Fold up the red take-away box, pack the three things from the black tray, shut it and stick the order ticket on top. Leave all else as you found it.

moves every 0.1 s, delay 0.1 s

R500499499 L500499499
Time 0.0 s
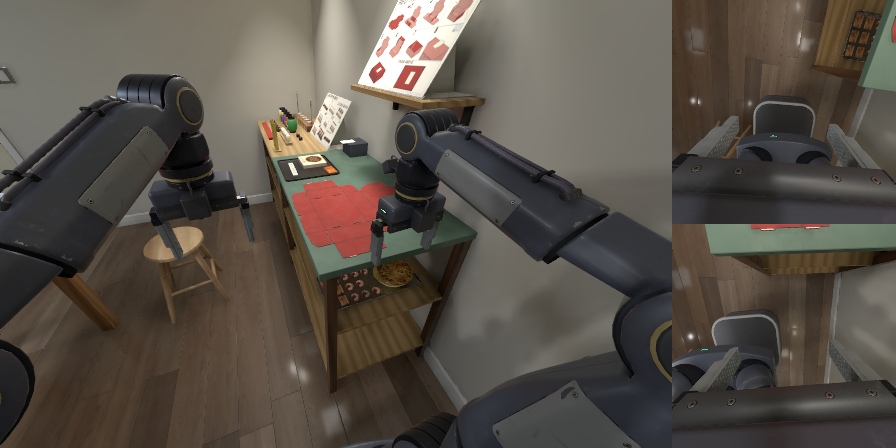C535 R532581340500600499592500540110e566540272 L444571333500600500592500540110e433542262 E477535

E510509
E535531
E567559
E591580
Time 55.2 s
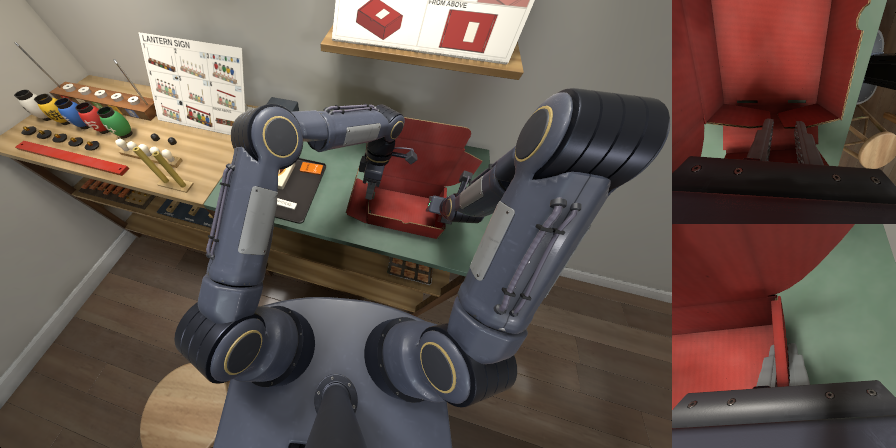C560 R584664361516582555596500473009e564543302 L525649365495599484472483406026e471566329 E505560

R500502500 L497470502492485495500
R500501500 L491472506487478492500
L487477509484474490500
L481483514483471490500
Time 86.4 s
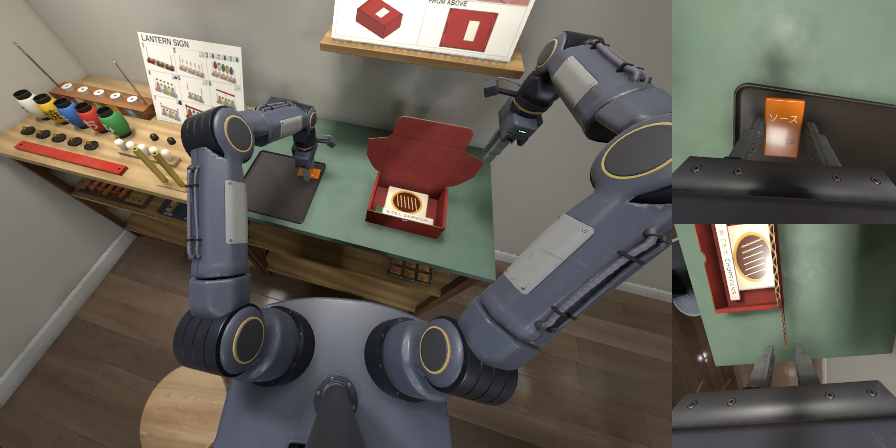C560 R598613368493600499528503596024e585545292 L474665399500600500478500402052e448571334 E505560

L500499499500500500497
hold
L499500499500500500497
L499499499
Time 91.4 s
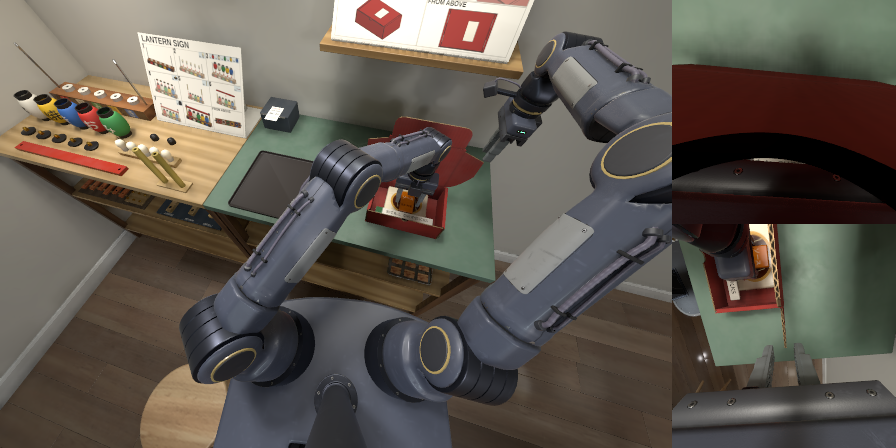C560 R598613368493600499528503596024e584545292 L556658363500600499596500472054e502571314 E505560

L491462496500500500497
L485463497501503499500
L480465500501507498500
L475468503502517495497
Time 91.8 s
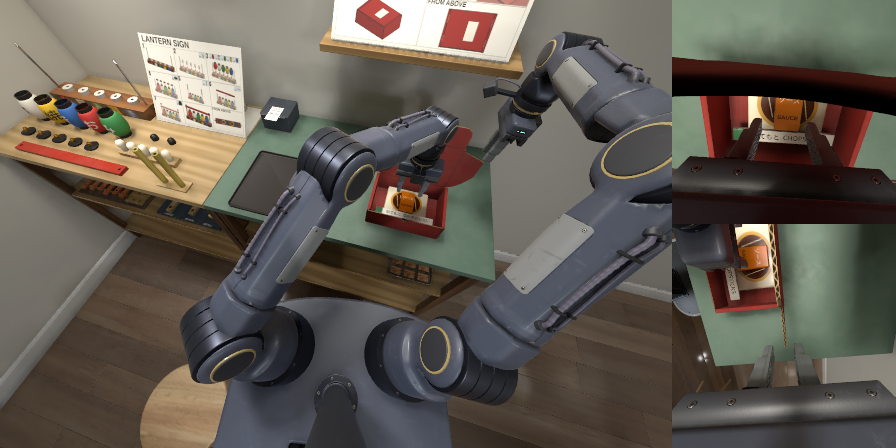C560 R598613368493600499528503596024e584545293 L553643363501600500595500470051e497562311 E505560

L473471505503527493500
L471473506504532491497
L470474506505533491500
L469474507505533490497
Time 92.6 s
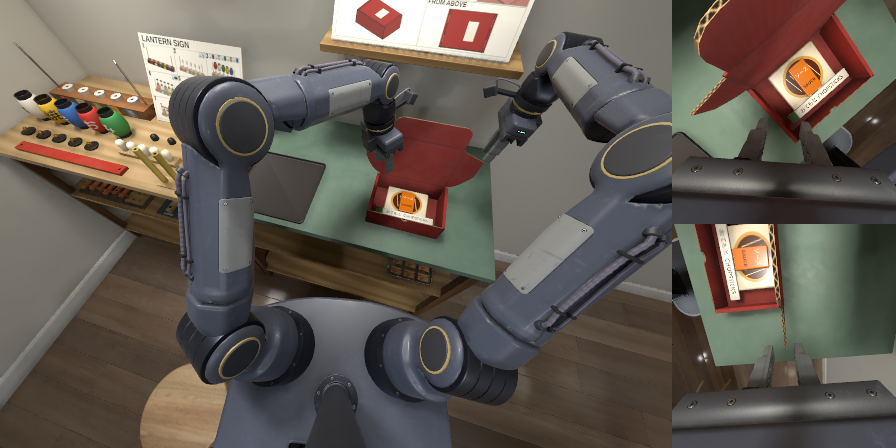C560 R598613368493600499528503596024e585545293 L530620368525597500541490409039e463545312 E505560

L476485523505533490500
L484495530505533490497
L491502535504532491500
L497508537503521494497
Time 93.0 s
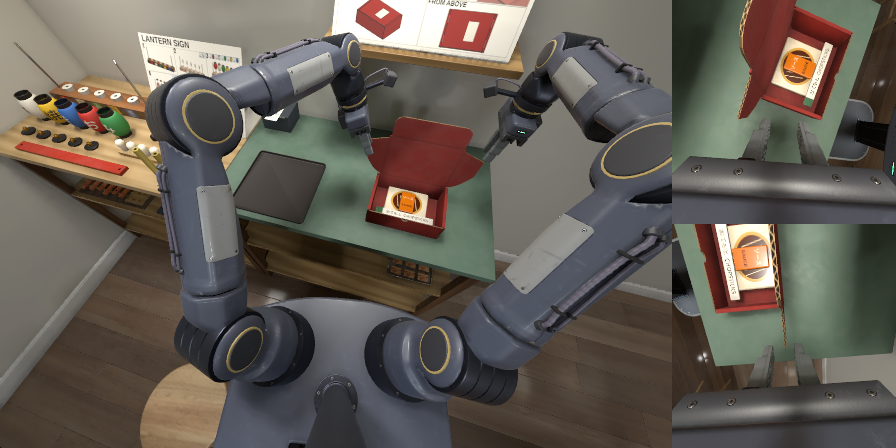C560 R598613368493600499528503596024e585545293 L521614378537592491492494401033e453551320 E505560

L499509534502509497500
L500505520501503499497
hold
L499499499500499500497
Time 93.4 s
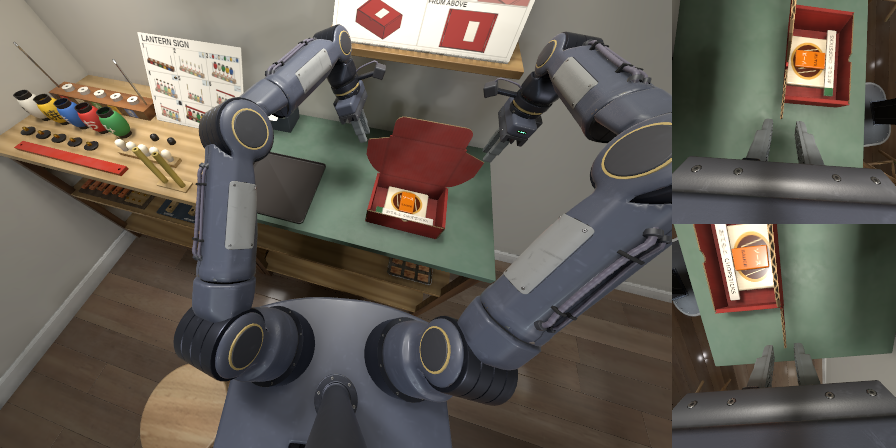C560 R598613368493600499528503596024e585545292 L520617391540591485471497404027e459565331 E505560

hold
L499500499
Le499505503
Le495508505
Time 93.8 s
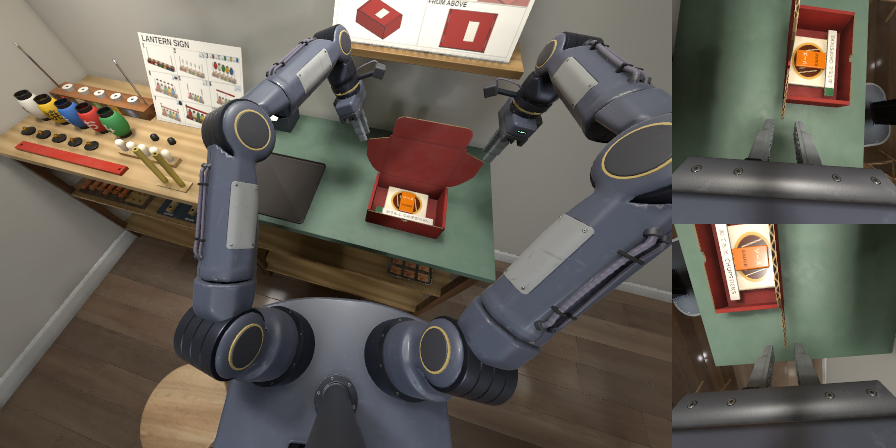C560 R598613368493600499528503596024e585545292 L520617392540591485472497404024e459566331 E505560

Le492511507
Le491512508
Le491514508
Le493514508
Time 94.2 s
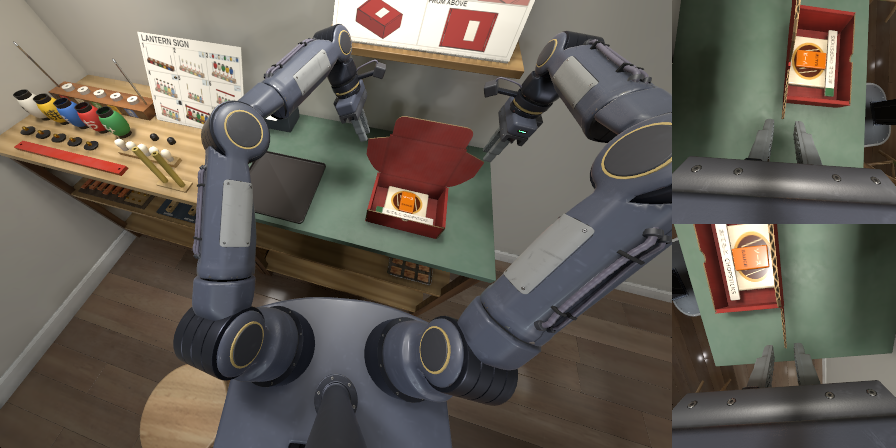C560 R598613368493600499528503596024e585545292 L520617392540591486472497404024e455569333 E505560

Le494515508
Le495515508
Le496516508
Le497516508
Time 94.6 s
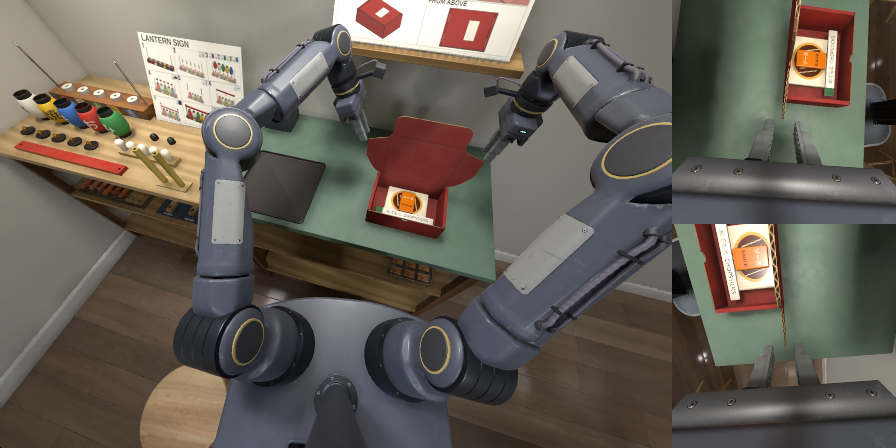C560 R598613368493600499528503596024e585545292 L520617392540591485472497404024e452574336 E505560

Le498516507
Le499517507
Le500517506
hold
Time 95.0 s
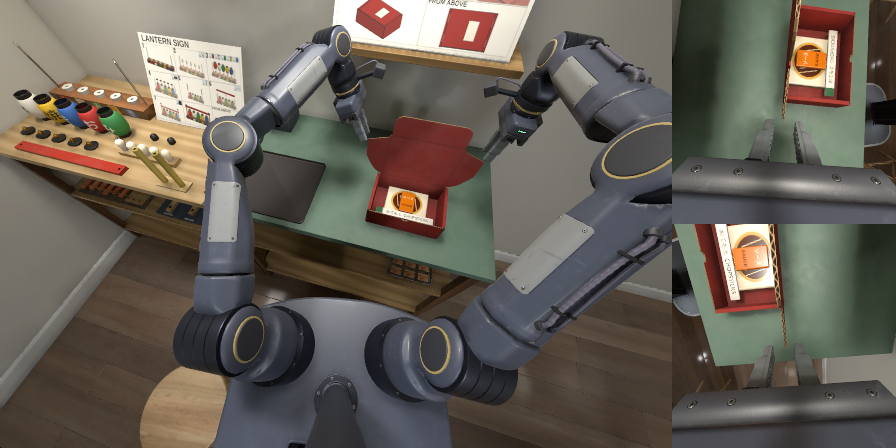C560 R598613368493600499528503596024e585545292 L520617392540591486472497404024e450581339 E505560

hold
hold
R499508499500500500497 L505512496500501500497
R499517499 L510524494
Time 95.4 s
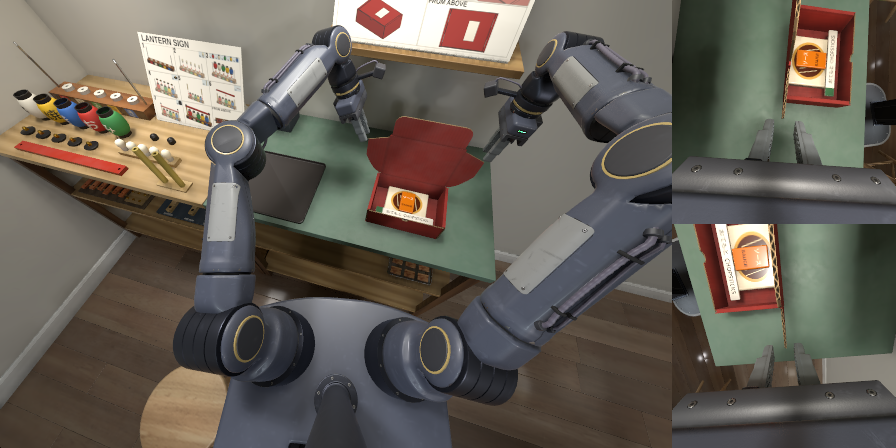C560 R598613368493600499528503596024e585545292 L520617392540591486472497404024e450583340 E505560

R498520499 L511525495
R498516498500500500479 L507516496
R499508498 L503508497500500500479
R499503499
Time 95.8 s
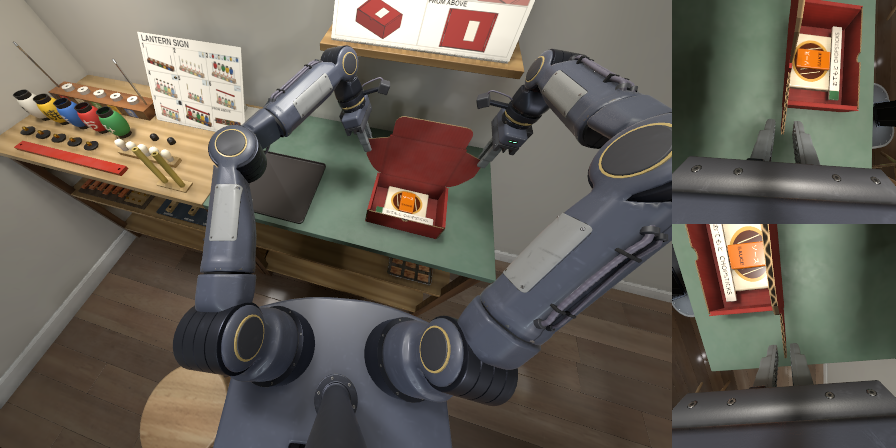C560 R598621368492600499528503596007e585545293 L524626390540591485471497404021e449587341 E505560

L500501499
hold
hold
R499501498500503500500 L499500498500497500500
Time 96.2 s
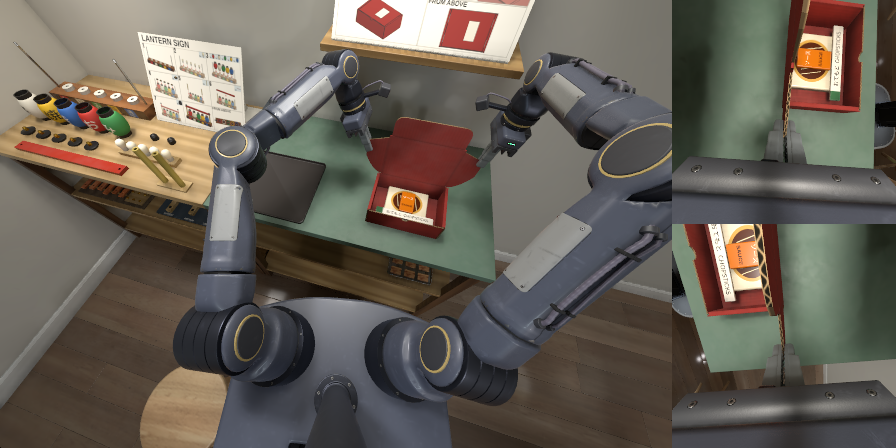C560 R598621368493600499528503596002e585546293 L524627390540591485471497404002e449587341 E505560

R496501493500515500500 L498500493500485501500e480498498
R493501487501527499500 L498500486501472501500e464490494
R490501484502534499500 L498500481502466500500e461481489
R488502483502536499500 L500500479502465500500e470474485
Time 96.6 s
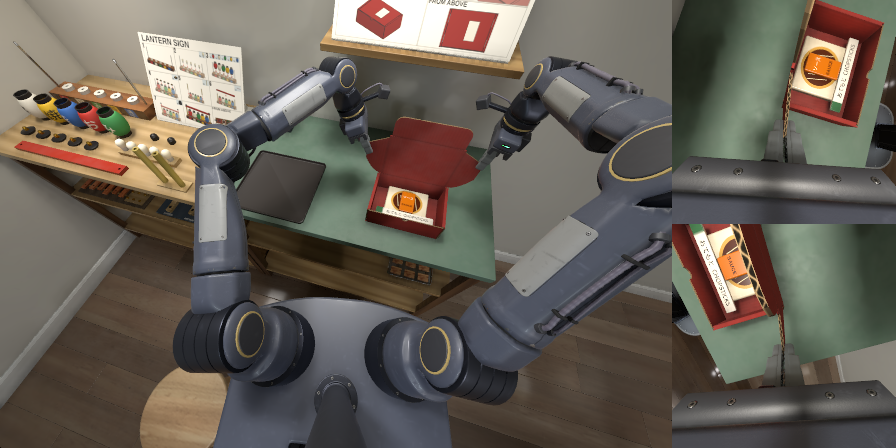C560 R597621365494600502553501585002e584543290 L524627387542591498499499400002e441585340 E505560

R487502485502536500500 L503501480502465500500e483471484
R486502487503536500500 L505501481502465499500e495468484
R484502488503537500500 L507501481502464499500e507466484
R483503489503539501500 L509502481502462498500e518466484
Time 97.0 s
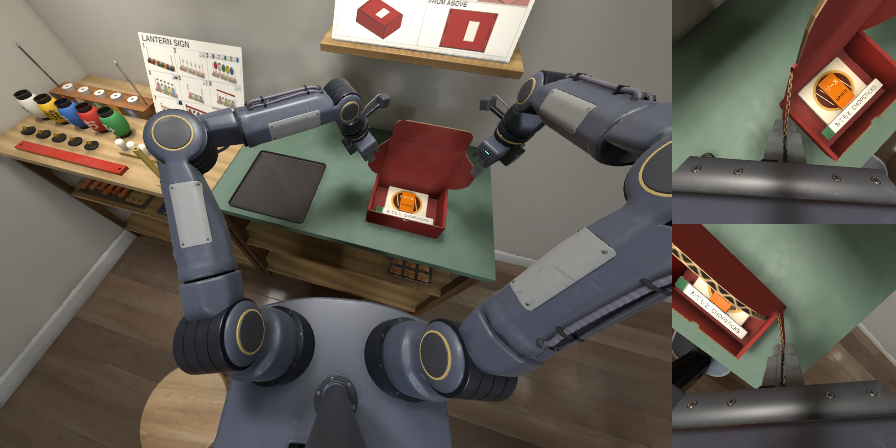C560 R591621359498600509588497547002e581537282 L525628379538589524549502413002e432573333 E505560

R482503492504539502500 L512502483502462498500e528469486
R481504493505539502500 L513503484502462497500e536474488
R481505494507538502500 L514504485504463495500e539480489
R482506494509533504512 L513505486506468494500e536487492
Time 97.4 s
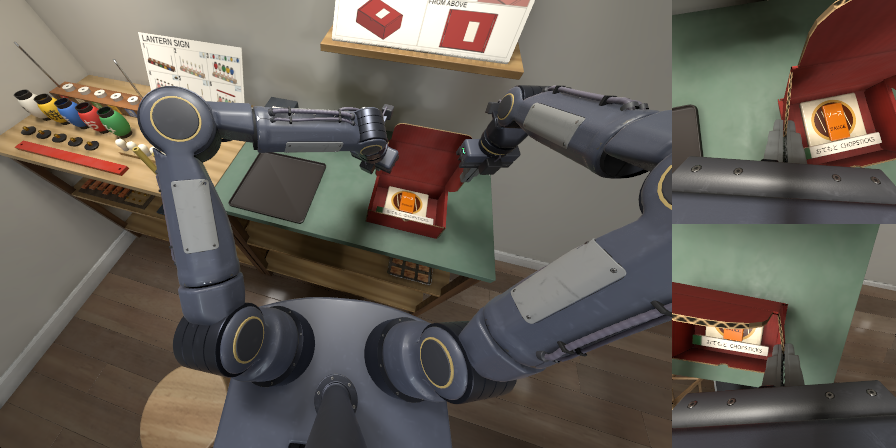C560 R584623356504599516600498492002e577533276 L530629373523586546588502453002e442559327 E505560

R484505494509518515500 L508505489506480495500
R487504495510504525520 L503505492506492497500
R488506492514500530500 L500507491509498497500
R489507488517501530525 L498510489513500496500
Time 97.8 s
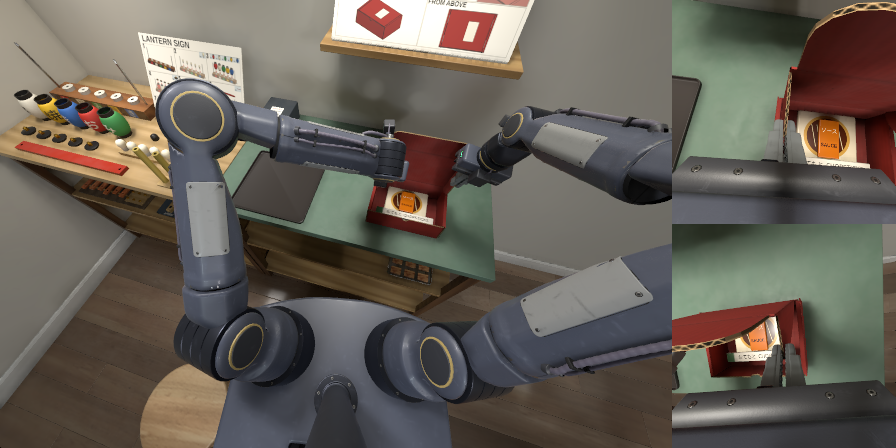C560 R578625354485594531593524472009e578532268 L532631369515579560597499477002e451554323 E505560

R492509484516503527500 L497515488518501495500
R493512482513503524503 L496518487521501494500
R494516484508502518500 L496521488523501494500
R496518486505501513500 L496521490523502495500
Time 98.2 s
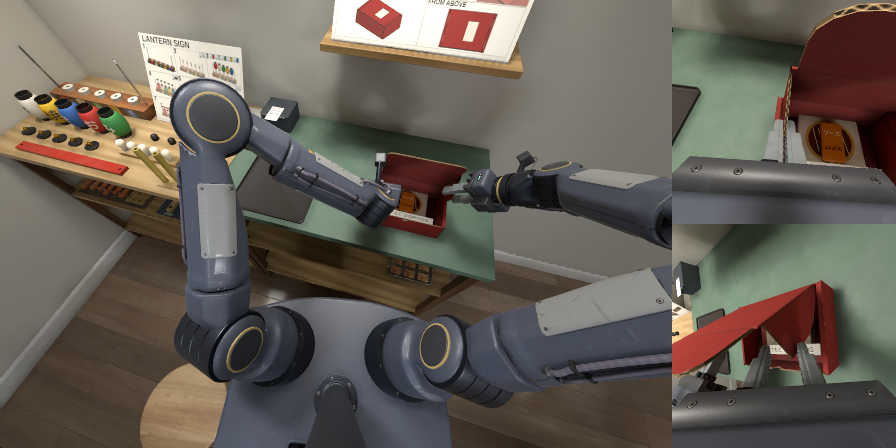C560 R575630348455574550576561477032e583533263 L530637364522556580597498475002e456553322 E505560

R497513491503500507500 L498515493516502496500
hold
hold
hold
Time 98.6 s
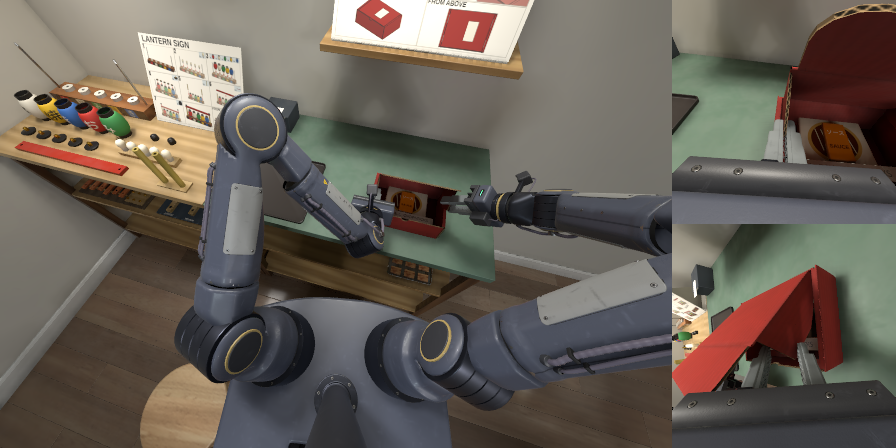C560 R575635345450568553570568479032e586535265 L529642362525538589596498473002e465561327 E505560

hold
R507489493 L501500499
R516479488500499499500
R521475490501494496500
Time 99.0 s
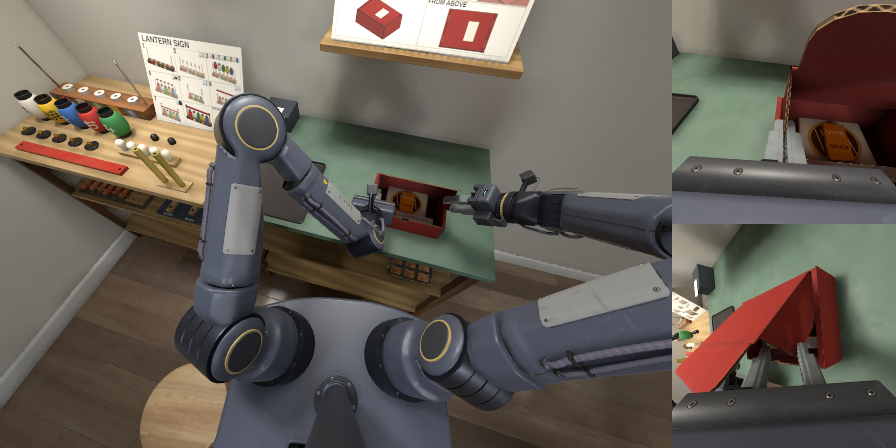C560 R577632343449568553570568479032e586534264 L529642362525539589596498473002e465561327 E505560

R520476497501487492500
R517476502501480487500
R513474504501475483500
R506473506502474481500
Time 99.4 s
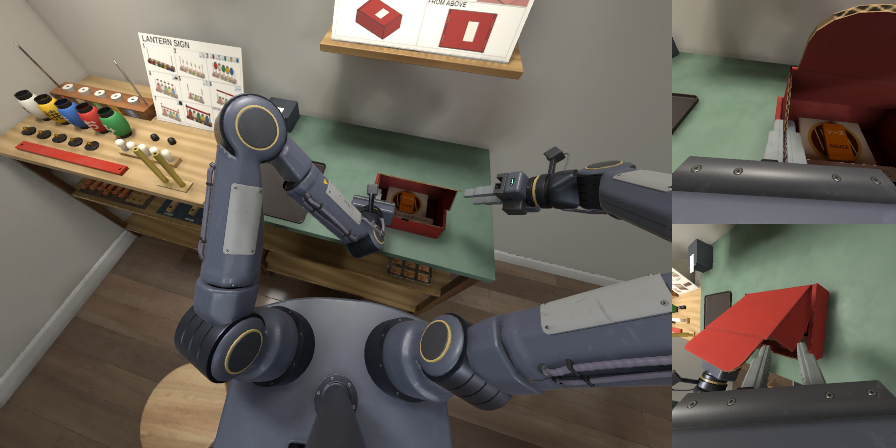C560 R585621342449575542582557497032e584533260 L529642362525539589596498473002e465561327 E505560

R500473509502473481500
R493473511502472481500
R488476513502472481528
R482481512503473481500
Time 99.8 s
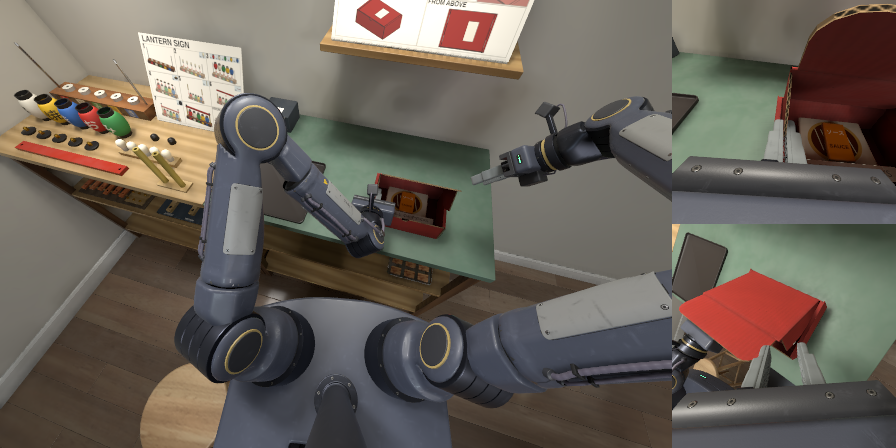C560 R585610346458587525588532534032e583533261 L529642362525539589596498473002e466561327 E505560

R476487512502473481500
R473493512502473482500
R471498512502472481500
R471501510502473481500
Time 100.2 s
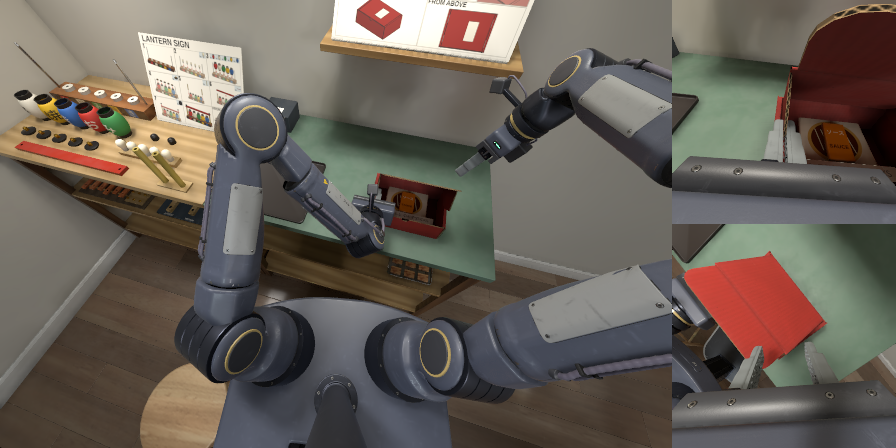C560 R575606352476596515573508568058e582533266 L530642362525539589596498473002e466561327 E505560

R470503509502473482500
R471505508502473482500e487500515
R471507508502474482500
R472510507502483488500
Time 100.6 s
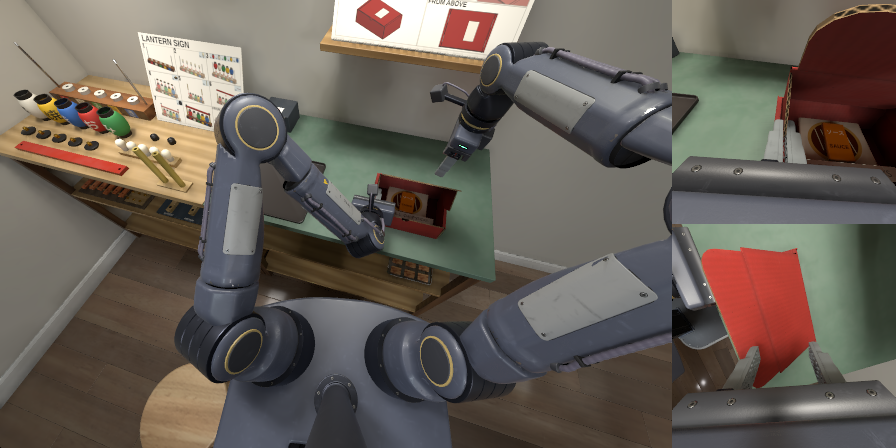C560 R563608356498599512539490591060e578533272 L529642362525539589596498473002e466560327 E505560

R475513504501493495500
R482517497
R491519491
R497518488499500501500
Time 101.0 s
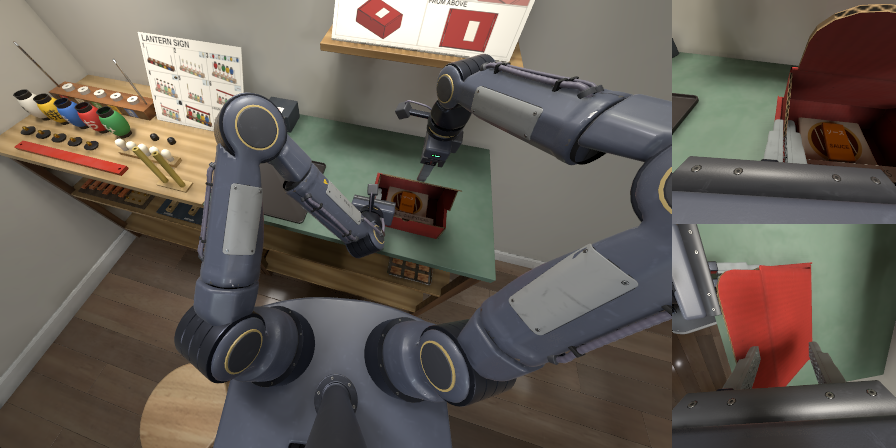C560 R554614357504599513528486595060e574533277 L530642362525539589596498473002e466560327 E505560

R498517490
R499518493498500501500
R500518496497500501500
R500519499496500501500
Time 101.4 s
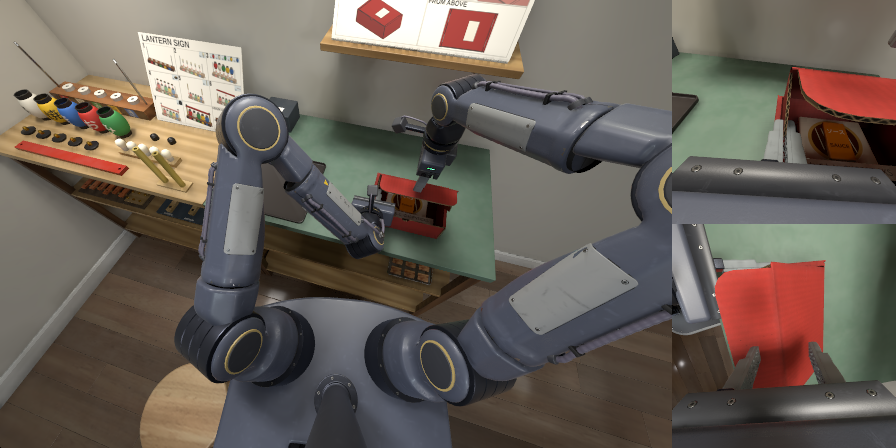C560 R553620354503599511528489595060e574533277 L530642362525538589596498473002e466561327 E505560

R501518501496500501500
R502518503496500501500
R502517503495500501495
R502515503493500502500
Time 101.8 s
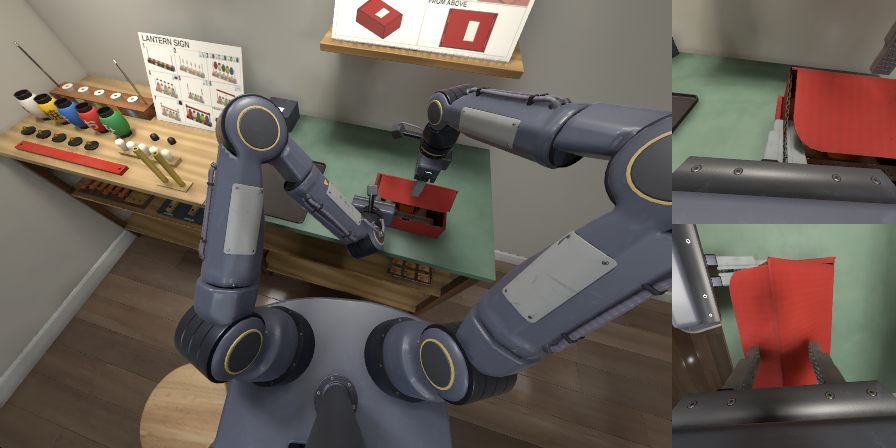C560 R554627355501600505528495596060e574535283 L530642362525538589596498473002e466561327 E505560

R502512503492501503482
R502508503497501501500
R501504503503500500500
R501501503505500499500
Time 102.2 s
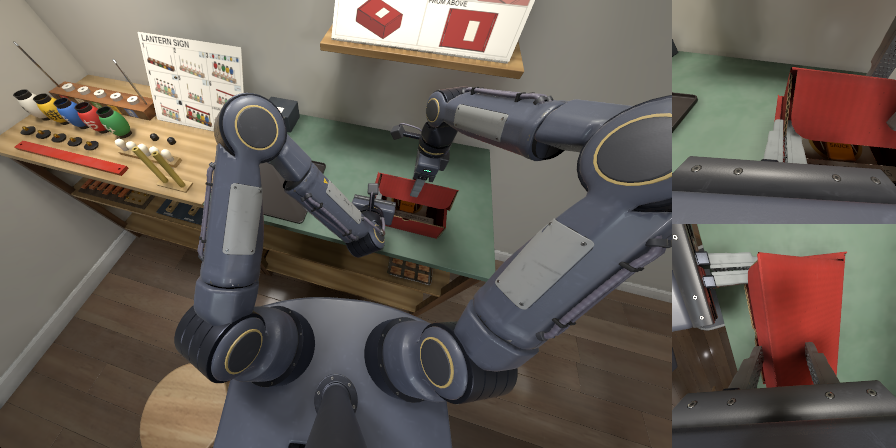C560 R554630356499600497528503596046e573538289 L530642362525539588596498473002e465561327 E505560

L500499499500500500511
hold
hold
hold
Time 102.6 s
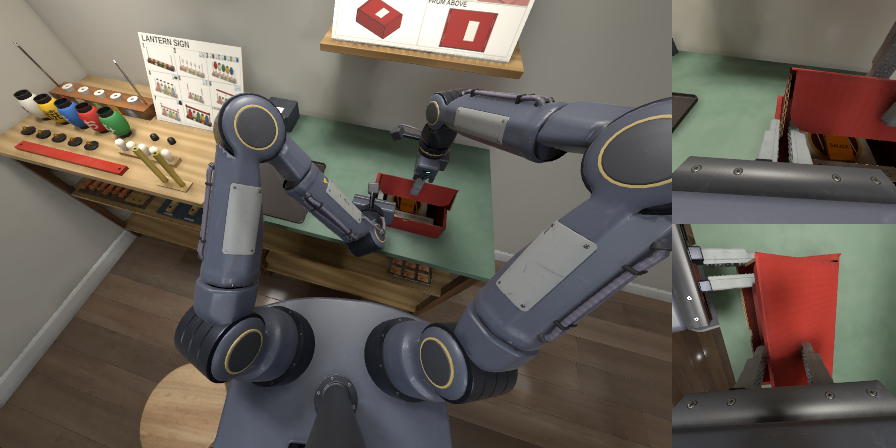C560 R554630357500600500528500596043e573538289 L530642362525540588596498473013e465560327 E505560

L498499497
L496495489
L493490480
L491487475
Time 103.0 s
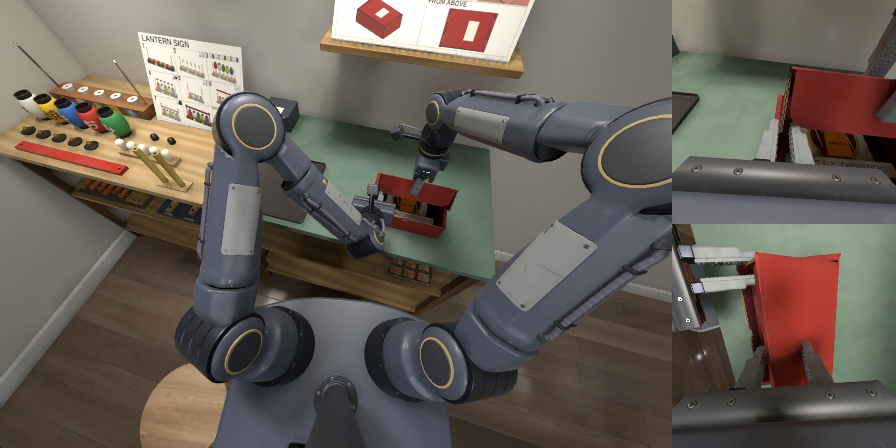C560 R554630357500600500528500596043e573538289 L529640359525540588596498473013e465560326 E505560

L491487477
L494492486
hold
L499499499
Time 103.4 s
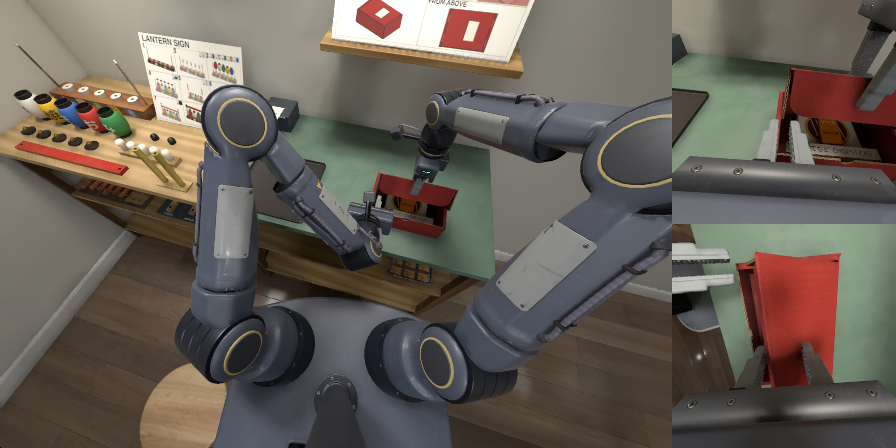C560 R554630357500600500528500596043e573538289 L526636352525540588596498473013e464555323 E505560

hold
R500502499501500500500 L497499500499500501500
R499507496507500498500 L484495505492501503500
R498512492513501496500 L469491513486502507511
R497514490516501495500 L456490525487505514500
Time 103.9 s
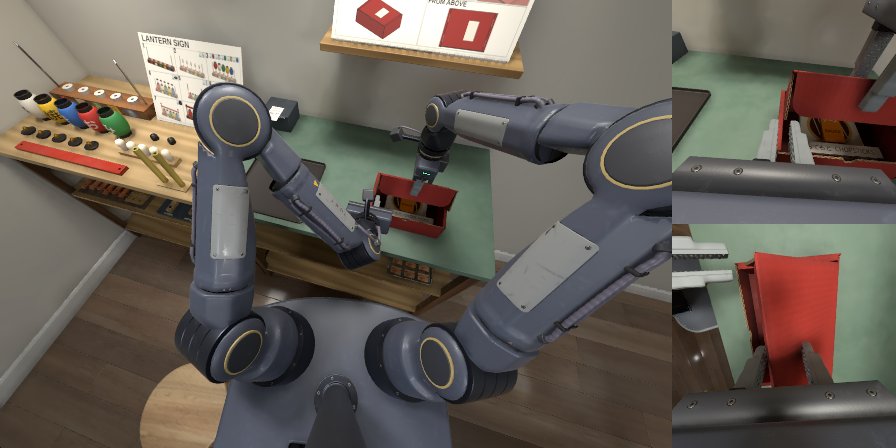C560 R554632356501600504528496596043e573537287 L524636352525544586596499473013e459553321 E505560

R497515490517500495500 L450494536490509520500
R498516491517500495500 L447499544493511523500
R498517492516500495500 L448503545495513523500
R499517494516500495500 L450505543497514521500
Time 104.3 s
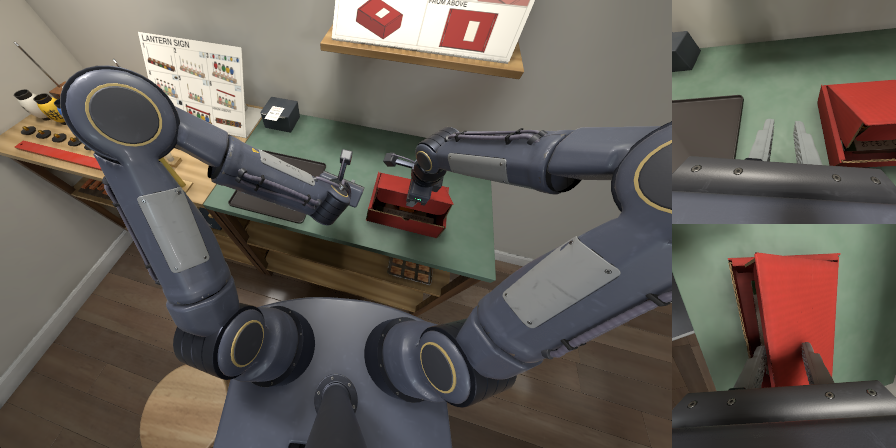C560 R553638353509595529527470592043e572533280 L504633367519563576591519462024e437543310 E505560

R499515495515500496500 L450506544499514520500
R498510496509500498500 L449506545501515520500
L449506544502516519500
L448506544505516518500
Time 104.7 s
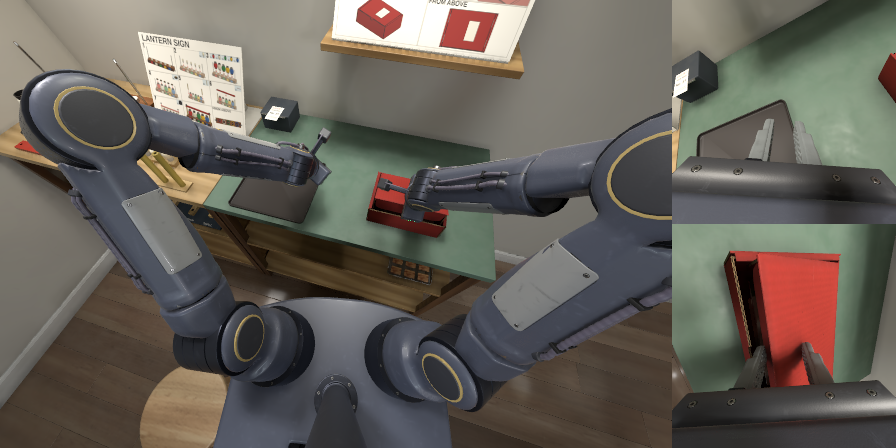C560 R553644351514587547524451583044e564531279 L483636386514570570572542444024e430543307 E505560

R500500499 L449507543508516516500
L448507545511516516500
L450507544513516515500
L450507544516515515500
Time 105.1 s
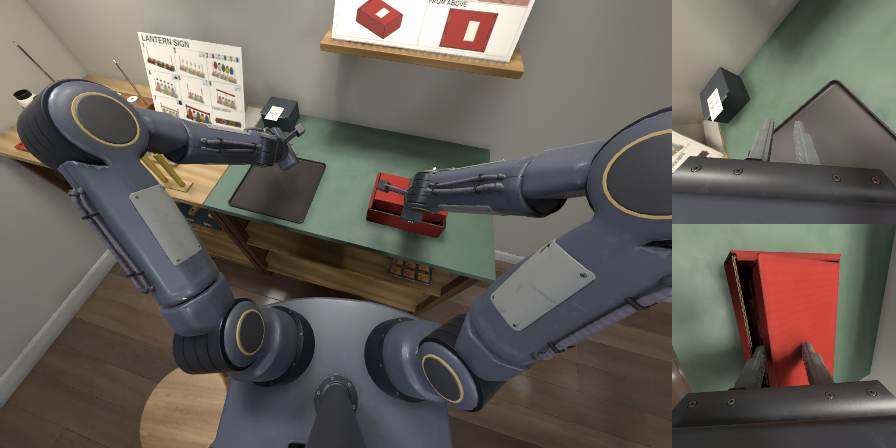C560 R553644351514587547524450583044e564531279 L461639405515566574545562436024e423548311 E505560

L451506544518514514500e435561510
L453506548521514514500e431580506
L456506552524513514500e440596504
L471507556525512513500e462607510
